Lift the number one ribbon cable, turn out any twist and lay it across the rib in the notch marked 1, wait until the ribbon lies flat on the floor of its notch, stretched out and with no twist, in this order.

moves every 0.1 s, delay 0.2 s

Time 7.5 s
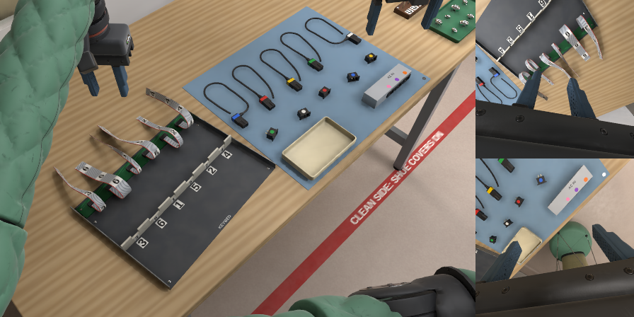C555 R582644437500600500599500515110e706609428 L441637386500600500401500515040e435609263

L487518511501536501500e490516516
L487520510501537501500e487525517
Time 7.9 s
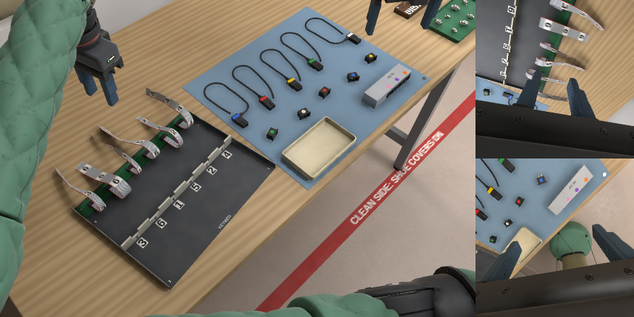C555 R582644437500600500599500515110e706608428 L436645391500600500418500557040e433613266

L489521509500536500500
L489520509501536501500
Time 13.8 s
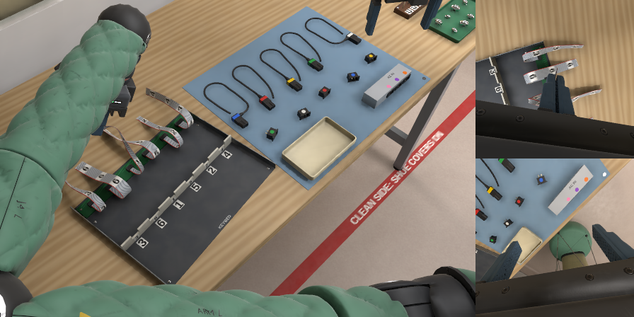C555 R582644437500600500599500515110e706608428 L431660382459587473457508590002e444590272

L523493476498476511500
L523495477498476511500
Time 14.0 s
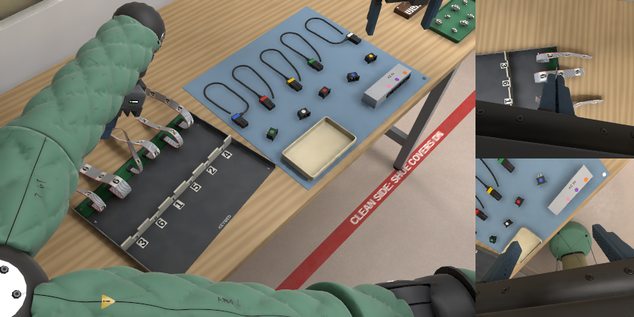C555 R582644437500600500599500515110e706609428 L436657377457583465441504581002e449582273

L523497478497476511500
L524500480497476511500
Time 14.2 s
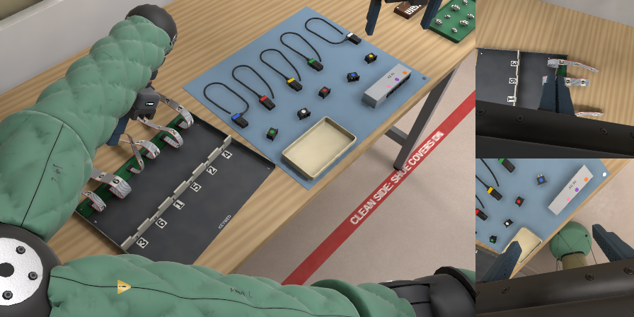C555 R582644437500600500599500515110e706609428 L442656371458578454425498566002e455574276

L524503483497476512500
L523505485498476512500
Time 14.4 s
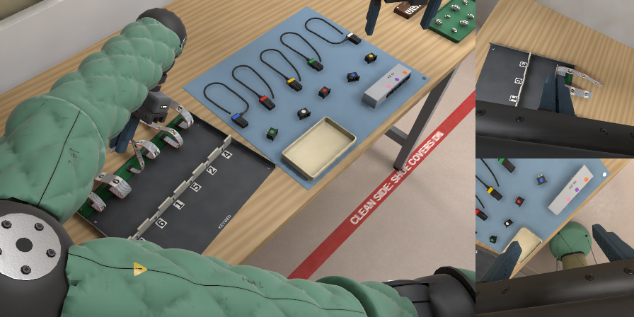C555 R582644437500600500599500515110e706609428 L445656367459575448417494556002e457571277

L523508487498476511500e506492528
L524510488498476511500e505493529
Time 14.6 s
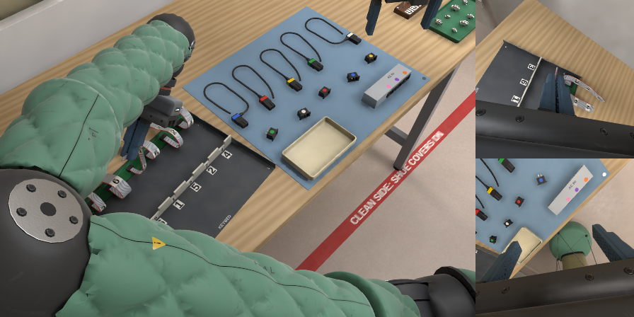C555 R582644437500600500599500515110e706609428 L450657364463570439409487540002e461567281

L524511489498476512500
L524512490498477512500
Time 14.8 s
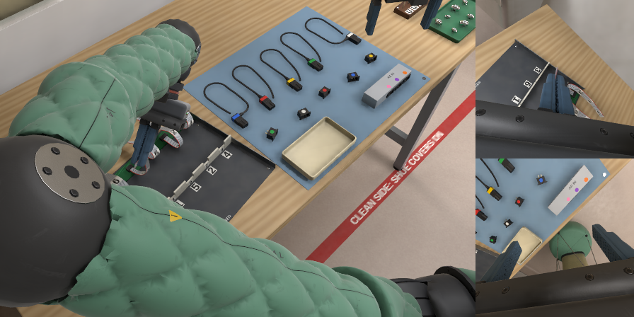C555 R582644437500600500599500515110e706608428 L455659361468566432405480525002e463564285

L525514491498477513500e498504526
L525516491499478514500e490511522
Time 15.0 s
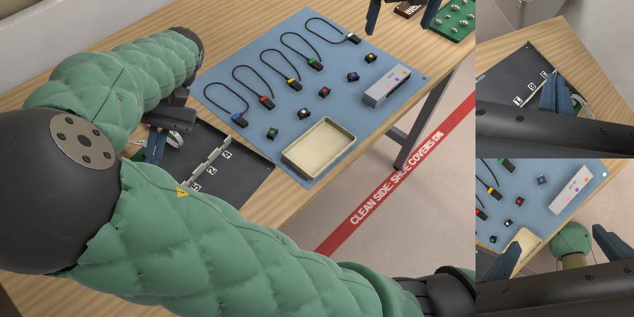C555 R581644437501600500599500515110e706608429 L461662359477562425405469504002e467560293

L524520491500478515500e486515519
L525520492500479517500e490511521
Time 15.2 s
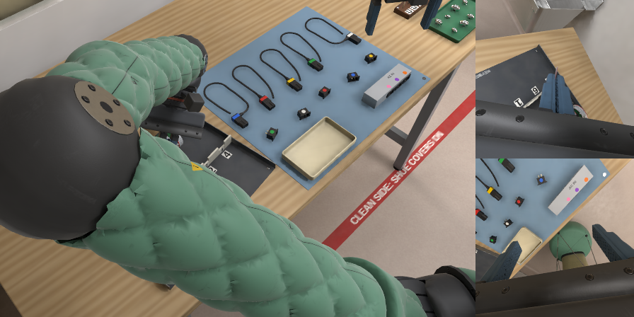C555 R582644437500600500599500515110e706608428 L466666357484559421409460489002e466562296

L525522493500482518500e487515522
L524523495501486518500e485518521
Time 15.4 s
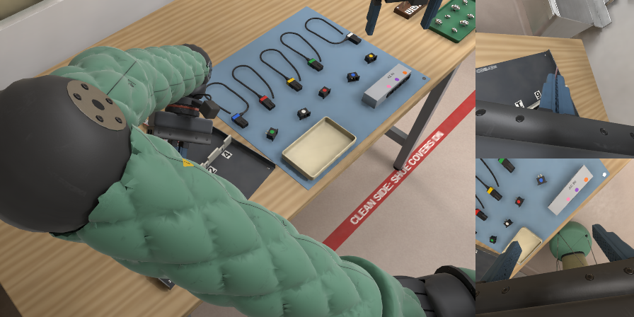C555 R582644437500600500599500515110e706608428 L471670355490557418417450476002e464564299

L519522495501490517500e490514522
L513520494501494515500e492512521
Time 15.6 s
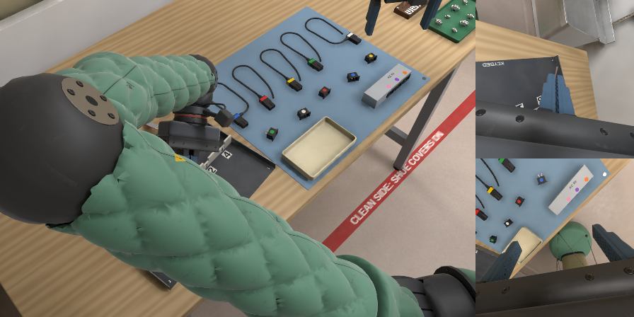C555 R582644437500600500599500515110e706608428 L476675354492555417428439467002e461567302

L509518495501498514500e488515518
L506517495502500512500
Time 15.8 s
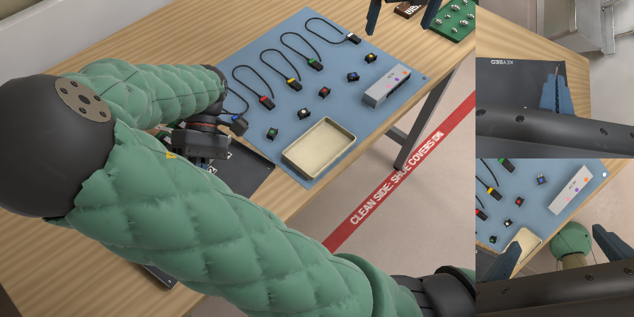C555 R582644437500600500599500515110e706608428 L479679354491555417436433463002e460568304

L504516496501501512500
L504515497501501512500
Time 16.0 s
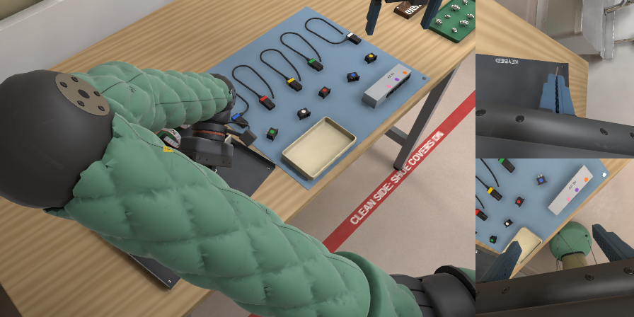C555 R582644437500600500599500515110e706608428 L481684352486554417445426461002e458571308

L504514498501502510500e501505526
L503512497501502508500e494512519
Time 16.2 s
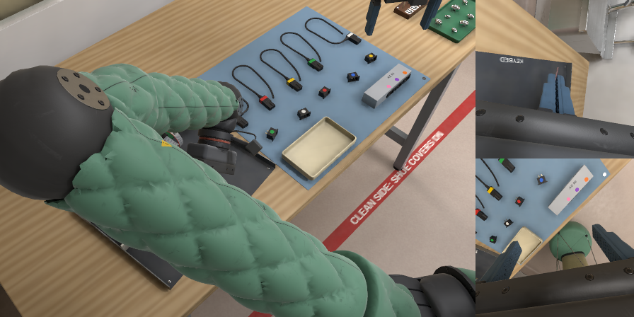C555 R581644437501600500599500515110e706608428 L481687352482553417450423461002e459570311

L502509497501501506500e491514513
L501505498501500504500e491513510
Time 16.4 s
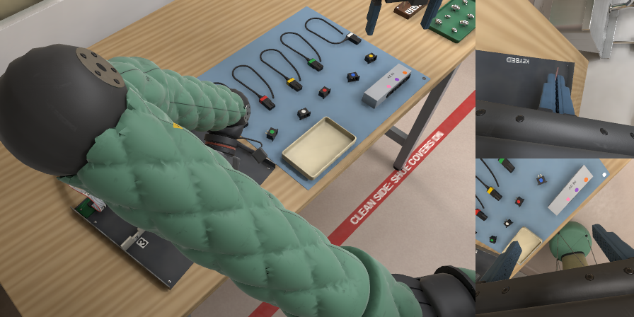C555 R582644437500600500599500515110e706608428 L482691351475552418457418461002e459572316

L502501499500500503500e493509508
L502499499e498505508
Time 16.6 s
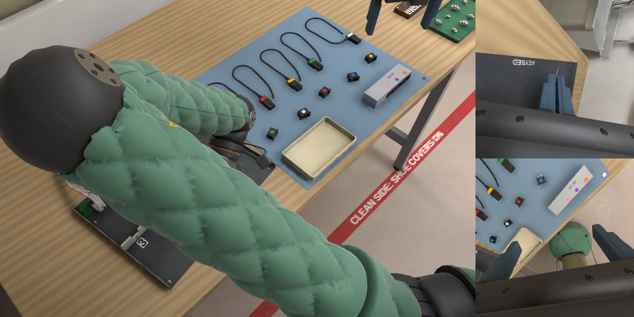C555 R582644437500600500599500515110e706608428 L482693351474551418459417461002e459573317

hold
hold
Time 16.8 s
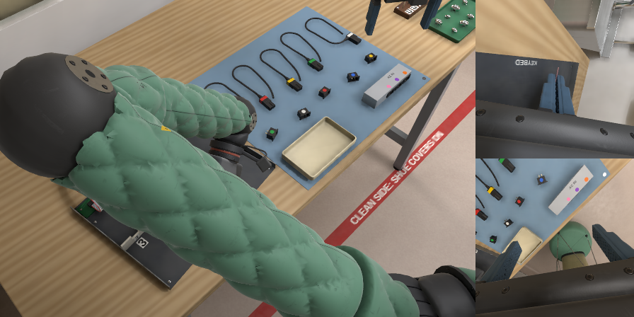C555 R581644437500600500599500515110e706608428 L482694351472551418461417461002e457575317

hold
hold
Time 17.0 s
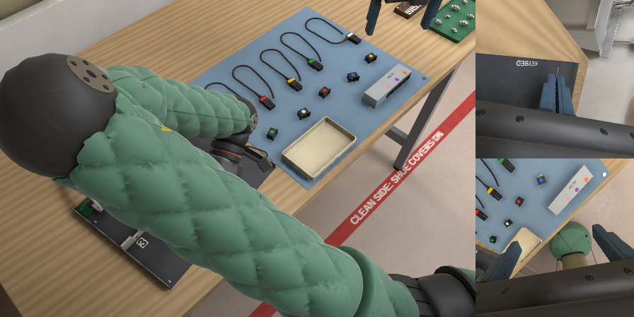C555 R582644437500600500599500515110e706608428 L483694351472551418461416461002e457575317

hold
L500499500
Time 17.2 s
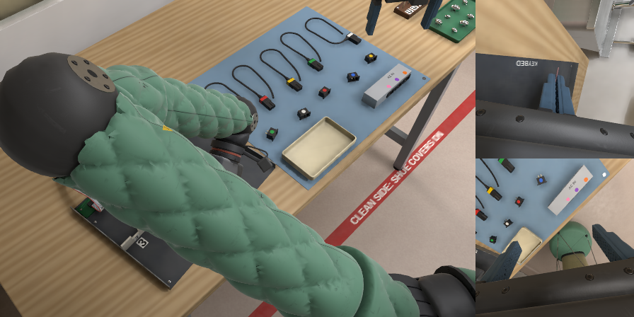C555 R582644437500600500599500515110e706608428 L482694351472551418461416461002e457575317

hold
L501498499
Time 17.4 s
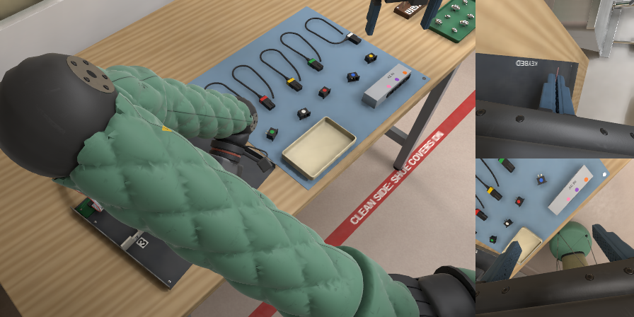C555 R582644437500600500599500515110e706608428 L482694351472551418461416461002e457575317

hold
hold
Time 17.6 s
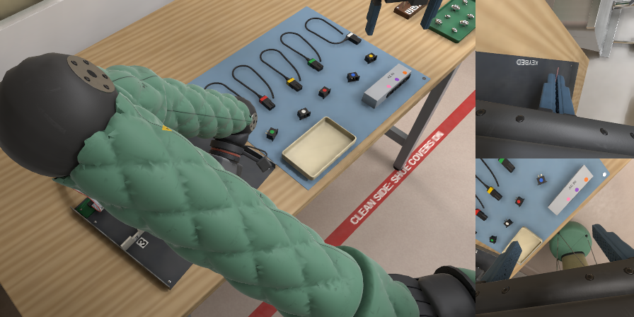C555 R582644437500600500599500515110e706608428 L482694351472551418461416461002e457575317

hold
L501499499500500500512
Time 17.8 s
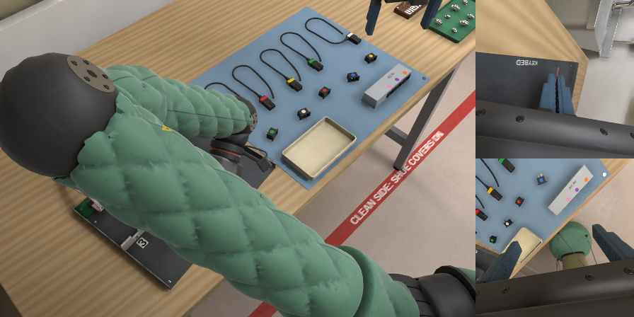C555 R582644437500600500599500515110e706608428 L482694351472551418461416461002e457575317

hold
hold
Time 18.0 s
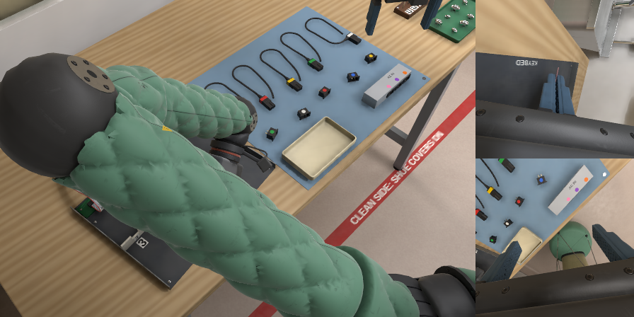C555 R582644437500600500599500515110e706608428 L482694351472551418461416461004e457575317

hold
L502496502
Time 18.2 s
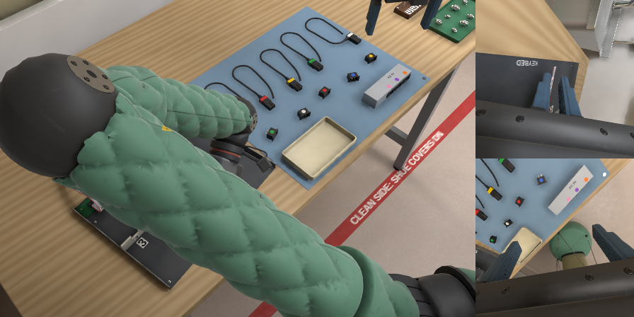C555 R582644437500600500599500515110e706608428 L482694351472551418461416461014e457575317

L503494506
L505489511501500500500
L507483517502500500500
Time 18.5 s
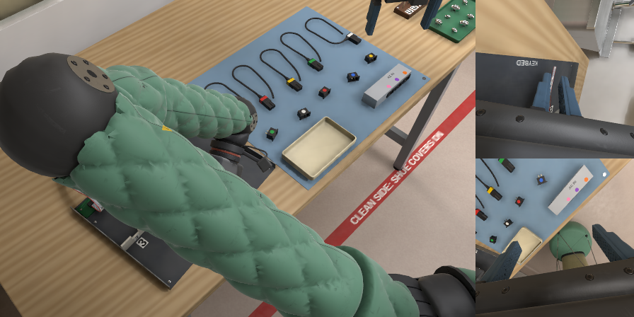C555 R582644437500600500599500515110e706608428 L482694351472551418461416461014e457575318

L508480520508501497500
L507480518517501493500
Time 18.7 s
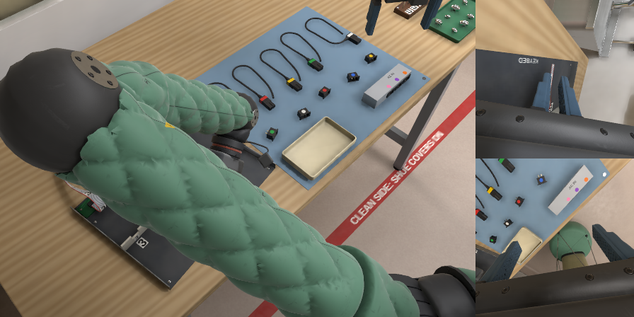C555 R582644437500600500599500515110e706608428 L484691355472551419461417461014e459573319

L506480514524502491540
L505479511527502490540
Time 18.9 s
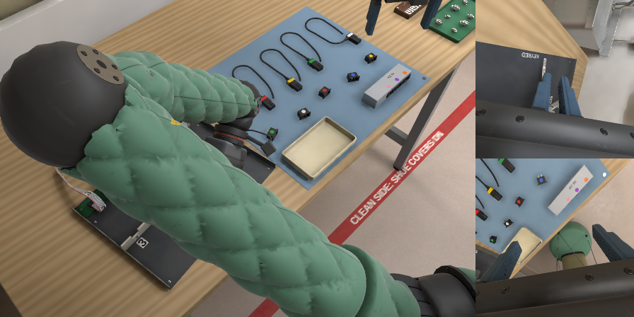C555 R582644437500600500599500515110e706608428 L485687359473558423458421455014e458572311

R501498499 L505478509526502490540
R501499500 L504475509524502491531
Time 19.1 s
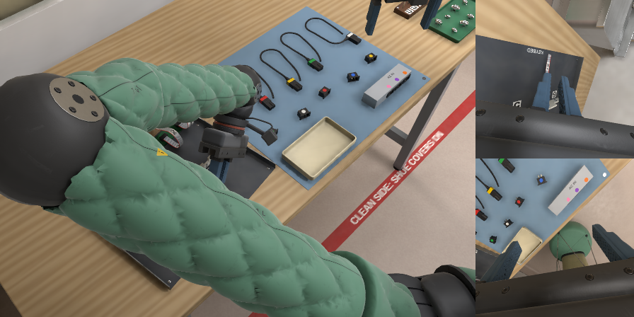C555 R582644437500600500599500515110e706608428 L486684362476569432454430445014e456573304

L503474507521502492500
L503475504516501494500
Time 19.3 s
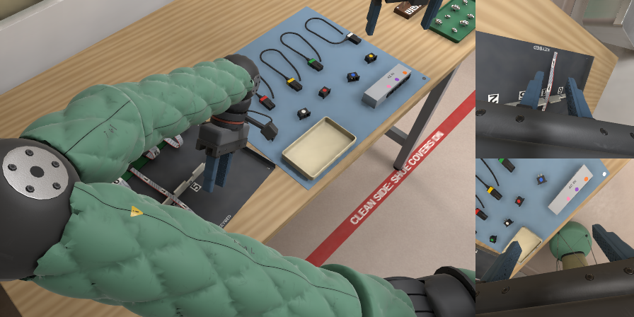C555 R582644437500600500599500515110e706608428 L487679364482586451447450432054e450579283

L502478501511501496500
L502486500506500498500
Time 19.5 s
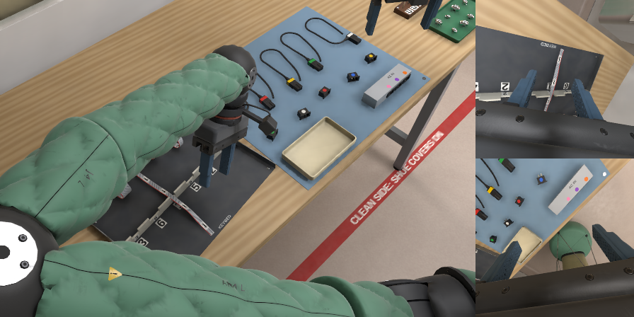C555 R582644437500600500599500515110e706609428 L487675366485591462444460427055e448582277

hold
R502499500
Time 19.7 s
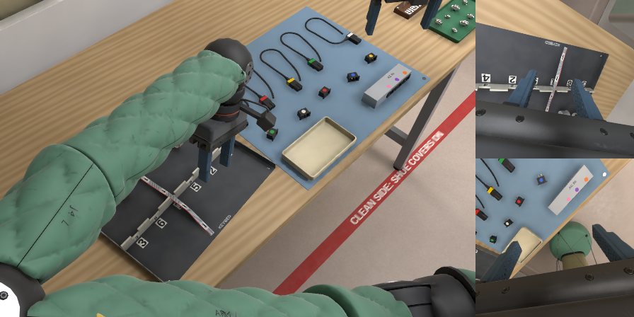C555 R582644437500600500599500515110e706609429 L487669366489595471442470424055e447586268

hold
hold
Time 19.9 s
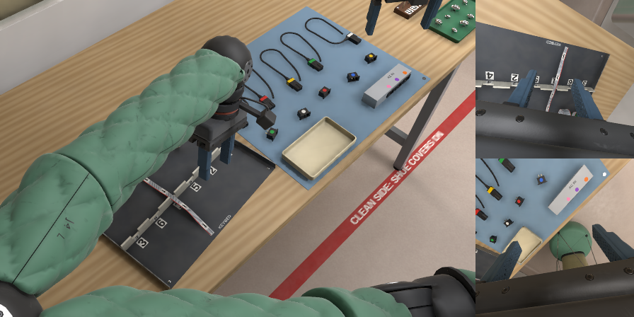C555 R582644437500600500599500515110e706609429 L488669366489595472443471424055e447586268

R501498498
L501498499
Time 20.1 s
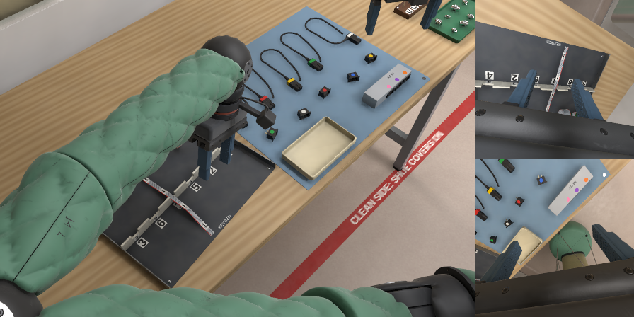C555 R582644437500600500599500515110e706609429 L488669366489595472443471424055e447586268

hold
hold
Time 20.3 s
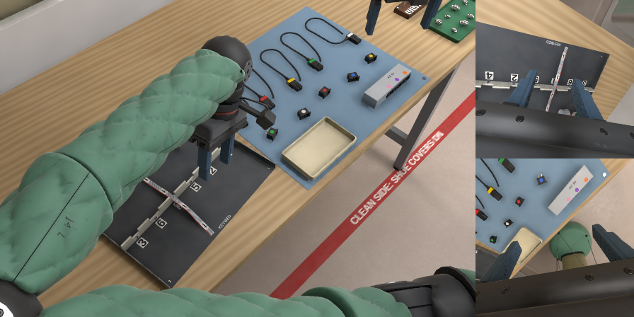C555 R582644437500600500599500515110e706609429 L488669366489595472443471424055e447586268

hold
hold
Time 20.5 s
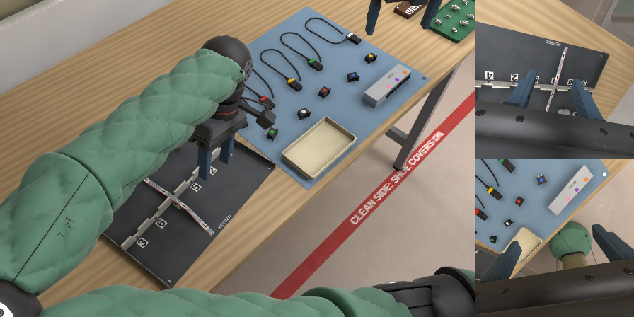C555 R582644437500600500599500515110e706609429 L487669366489595472443471424055e447586268

hold
hold
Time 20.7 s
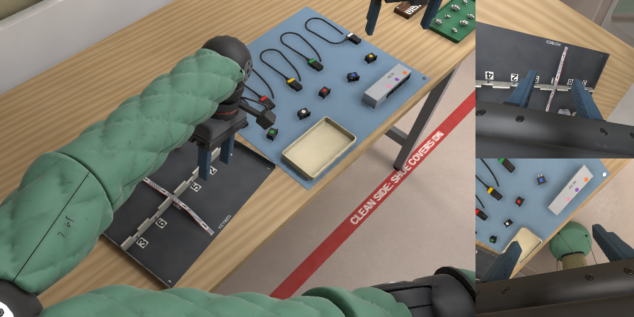C555 R582644437500600500599500515110e706609429 L487669366489595471443471424055e447586268

hold
hold
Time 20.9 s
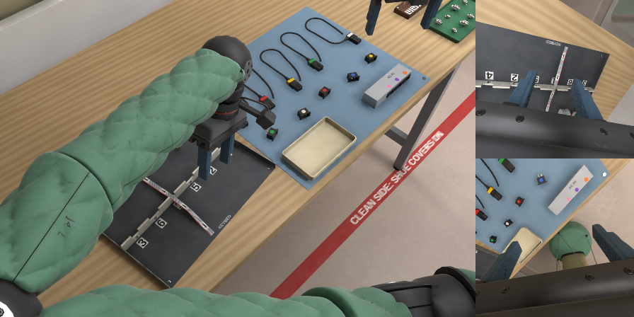C555 R582644437500600500599500515110e706609428 L487669366489595471443471424055e447586268

hold
hold
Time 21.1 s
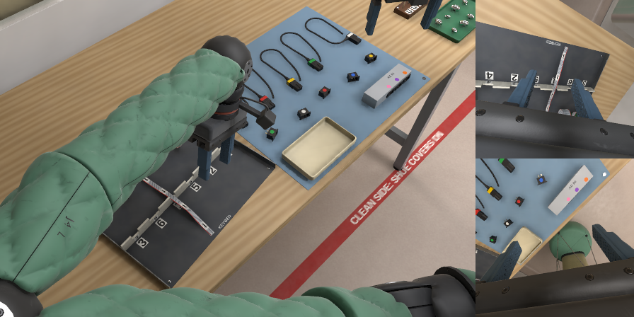C555 R582644437500600500599500515110e706609428 L487669366489595472443471424055e447586268

hold
hold
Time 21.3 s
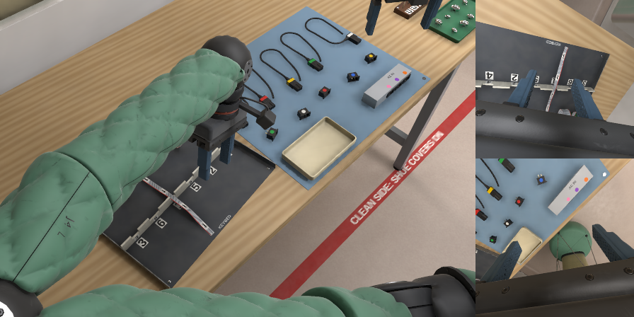C555 R582644437500600500599500515110e706609429 L487669366489595472443471424055e447586268

hold
hold
